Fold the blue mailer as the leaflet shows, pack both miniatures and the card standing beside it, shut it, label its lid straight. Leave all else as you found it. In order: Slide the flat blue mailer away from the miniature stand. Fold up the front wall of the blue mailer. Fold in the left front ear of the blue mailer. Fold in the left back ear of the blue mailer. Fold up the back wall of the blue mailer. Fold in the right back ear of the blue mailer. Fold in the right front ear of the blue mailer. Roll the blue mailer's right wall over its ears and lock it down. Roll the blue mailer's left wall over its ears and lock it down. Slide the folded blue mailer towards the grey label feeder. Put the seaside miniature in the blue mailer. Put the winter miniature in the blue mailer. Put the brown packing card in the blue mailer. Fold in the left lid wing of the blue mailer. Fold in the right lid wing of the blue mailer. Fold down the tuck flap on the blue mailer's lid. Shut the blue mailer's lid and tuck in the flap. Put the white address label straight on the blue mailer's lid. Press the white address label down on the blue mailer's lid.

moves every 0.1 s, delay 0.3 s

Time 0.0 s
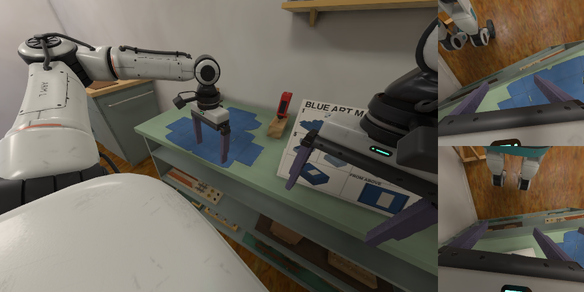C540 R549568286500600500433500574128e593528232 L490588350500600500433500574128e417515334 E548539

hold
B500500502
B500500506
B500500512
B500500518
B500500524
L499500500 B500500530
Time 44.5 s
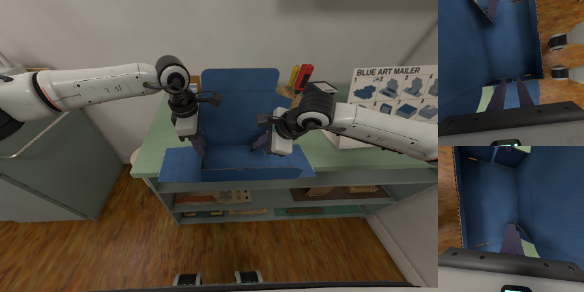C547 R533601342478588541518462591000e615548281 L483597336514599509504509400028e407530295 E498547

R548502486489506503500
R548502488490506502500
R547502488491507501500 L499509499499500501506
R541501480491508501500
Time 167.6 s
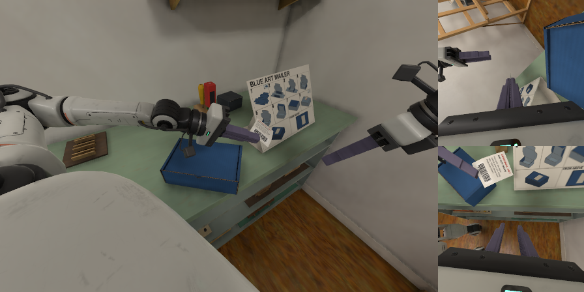C543 R574574319472591531588512546036e609536228 L528572338591538514459588524000e392538317 E539542

B482499565
B484499559
B487499549
B491499536
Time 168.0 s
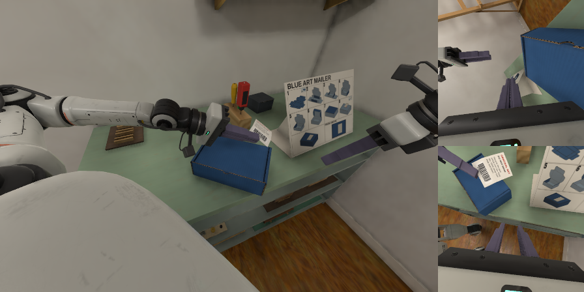C543 R573574319472591531588512545036e609536228 L528572338591538514460588524000e392538317 E539542

L502500500 B495500520
R501500499
L502500500
hold
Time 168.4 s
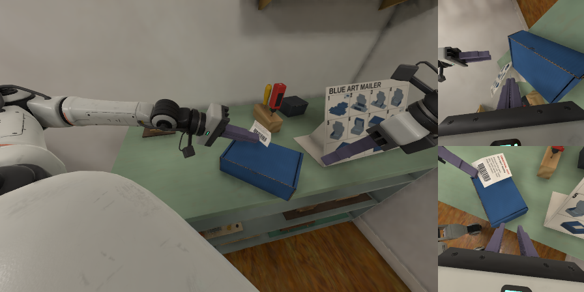C543 R574574319472591531588512545036e609536228 L528572338591538514460588524000e392538317 E539542

hold
R500500500
hold
hold
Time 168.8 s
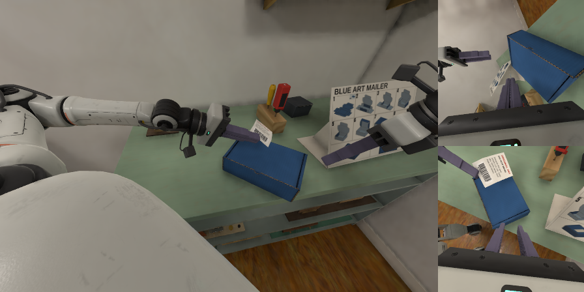C543 R574574319472591531588512545036e609536228 L528572338591538514459588524000e392538317 E539542

hold
hold
hold
hold
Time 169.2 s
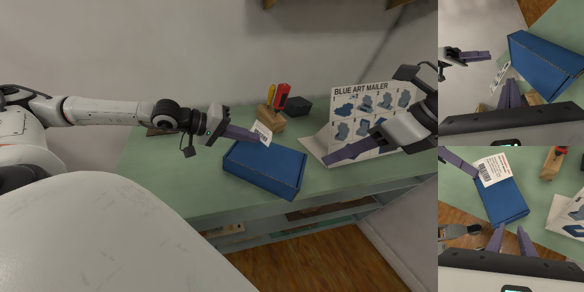C543 R574574319472591531588512545036e609536228 L528572338591538514460588524000e392538317 E539542

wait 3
Le500501500
hold
Le500501500
Le500500500
Le501500500
Le501500500
Le501500501
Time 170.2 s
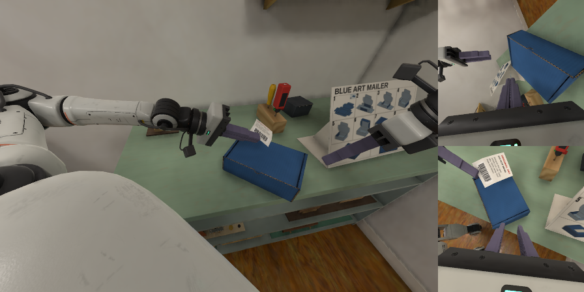C543 R574574319472591531588512545036e609536228 L528571338591538514460588524000e392538317 E539542

Le501500501
Le501500500
Le500500500
Le500500500
R499500501 L500501500e500500500
R492501508499500498500 L502507496499501496500e500502500
R483504518499501496500 L505515492497502490500e501504501
R478505523499502495500 L506519490497502487500
R478505524498502494500e478493527 L506519487497503488500e504513503
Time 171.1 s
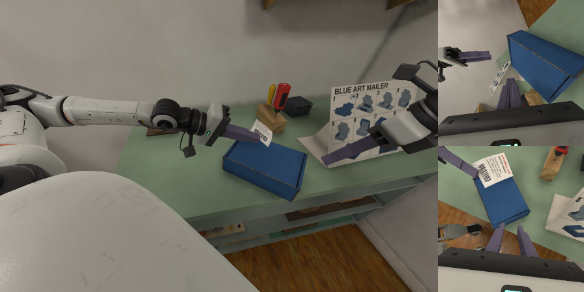C543 R573574319472591531588512545036e609536228 L528572338592537514460589524000e392538317 E539542

R479504523498501494500 L506518489497501489500
R478503523499501494500 L505526491496499487500e507527502
R478506524499502495500 L504531498496497488500e499560486
R479504523499502495500 L502531501495497489500e499558485
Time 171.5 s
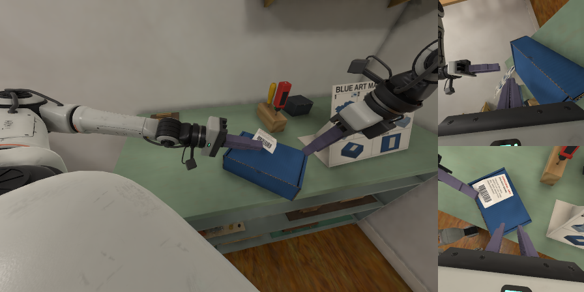C543 R564575329480594529590506543036e600534239 L531576333597524507475594522000e393541318 E539543

R486503515500501496500 L498528504
hold
hold
hold
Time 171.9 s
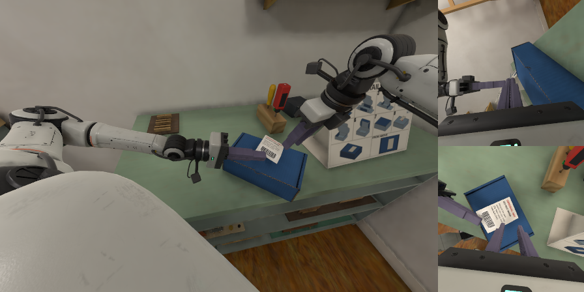C543 R554578339488596527591500541036e588530250 L534583330599514504485597519000e396550319 E539542

R499500500
R498500501 L500501500
R491506510499500499500 L500503500499500500500
R481513521499501497500 L500505501497500501500
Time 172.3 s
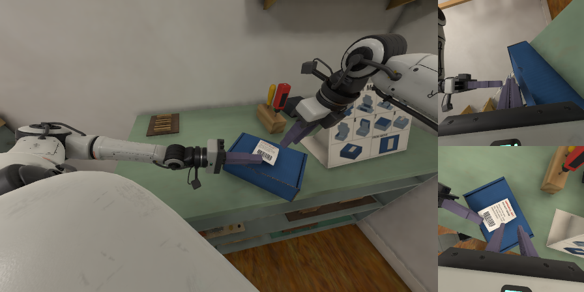C543 R554578339489596528591499541036e586530252 L532588331599511507488598516000e394558315 E539542

R478521521499501497500 L500506502497500501500
R483525515500500498500 L499506501497500501514
R492518508 L500504499498501501512
R497507502
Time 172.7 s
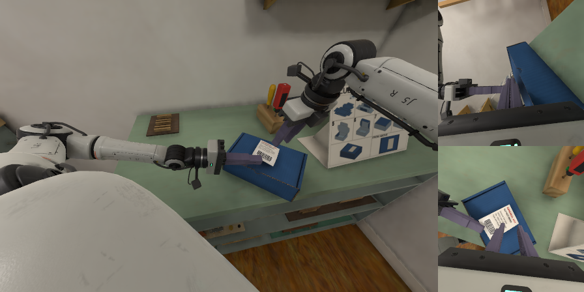C543 R548582345491596526591497541036e579530256 L532589332599511507488598513000e395558315 E539542

hold
R500500500
R501507501
R501516501
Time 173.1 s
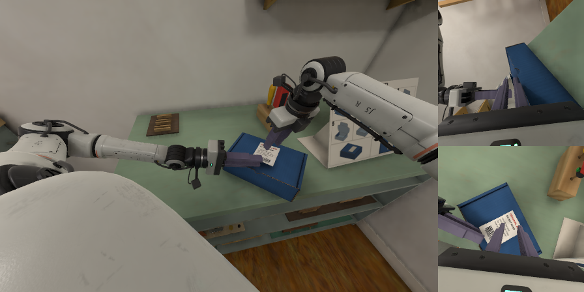C543 R545588348492596526591496541036e573533259 L532590332599512506487598512012e395557317 E539542

R500517500
R500514500
R500508500 L495498494
R500505500 L488497489499500501500
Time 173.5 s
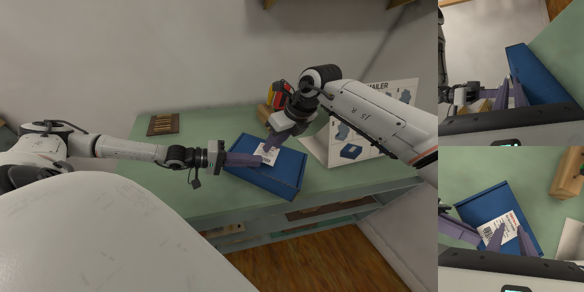C543 R545593348492596526591496541036e573535259 L532590332599512506487598512012e395557316 E539542

R500499499 L481488494498500497500
R499492497 L475477503499500493528
R492489488 L473473514500498491500
R485493476 L474472525501496490540
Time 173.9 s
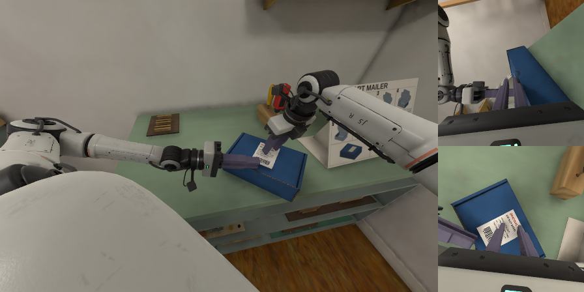C543 R545594348492596527591496541036e574536259 L529589329599512506487599510012e393555315 E539542

R488502478 L475473532501494489540
R494509489 L476475534501494490540
R498511496499500500500 L483484524501496493531
R499510499
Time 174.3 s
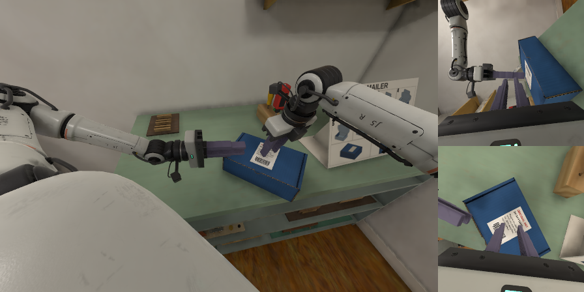C543 R541591341493596527591496541036e578535257 L517577337599499510500599511028e390535315 E539542

R500506500
R500504500
R500491499
R502475498 L500500501
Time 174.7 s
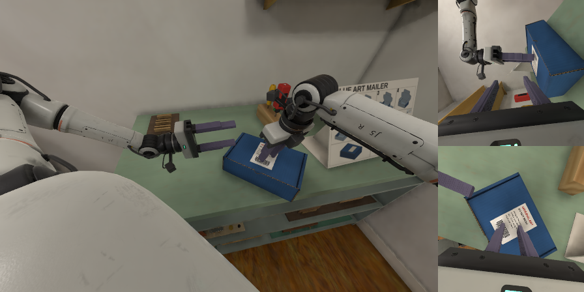C543 R540595340493596527591496541035e580537256 L511571344599491515507599512070e391529315 E539542

R510466490 L500499500
R520469480500499501500
R527475475501498502500
R530479472501498503540
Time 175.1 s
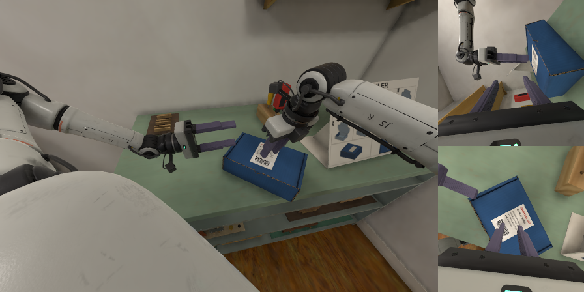C543 R541587339493596526591496541036e581534255 L511571344598491515508599512070e391529315 E539542

R531480471500498503540
R532480471500498502540
R532480470500498502540
R530481471500498502540
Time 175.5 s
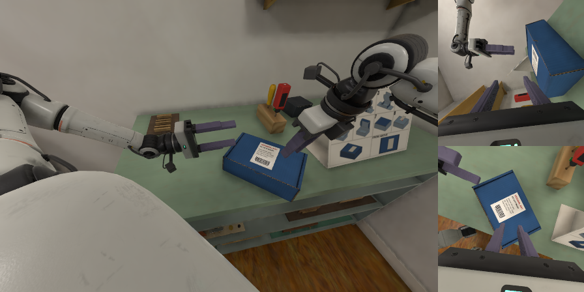C543 R553576327489595528590498543036e594530246 L511571344598491515508599512070e391529315 E539542

R520488481500498501530
R507496493
R501500499499500500500
hold
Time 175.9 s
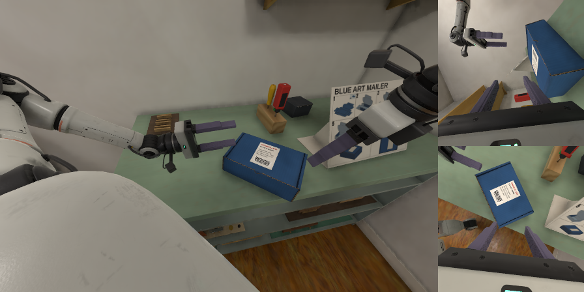C543 R566568315486595529589500545088e606528232 L511571344598491515508599512070e390529315 E539542

hold
hold
L492486499500500500510
L483472498500500500520
R500500500 L481467497
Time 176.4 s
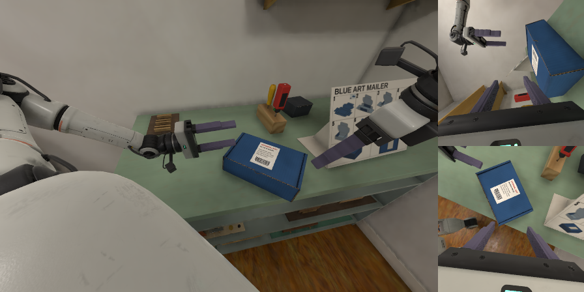C543 R567568314485595528589500546091e607528230 L511571344598491515508599512070e391529315 E539542

L483469497
L489481498e507472491
hold
hold
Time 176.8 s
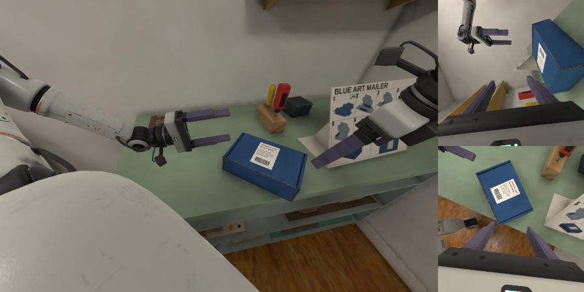C543 R567568314485595528589500546091e607528231 L505561344598491515507599512090e393512311 E539542

hold
hold
hold
hold
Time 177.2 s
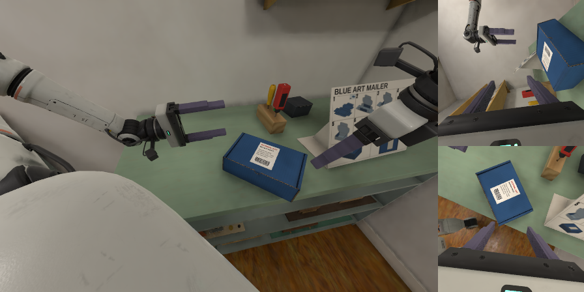C543 R567568314485595528589500546091e607528230 L502557343598491515507599512090e394505309 E539542

hold
hold
hold
hold
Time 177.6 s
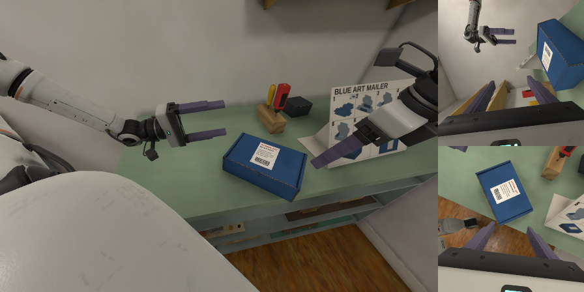C543 R567568314485595528589500546091e607528230 L502557343598491515508599512090e394505309 E539542

hold
hold
hold
hold
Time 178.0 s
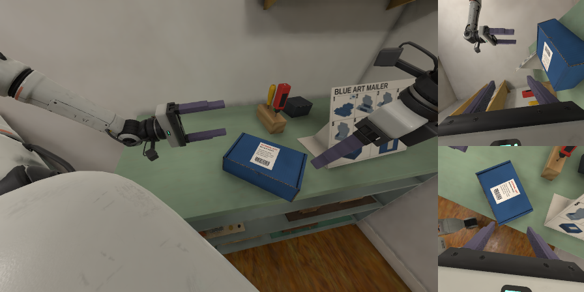C543 R567568314485595528589500546091e607528230 L502557343598491515508599512090e394505309 E539542

done
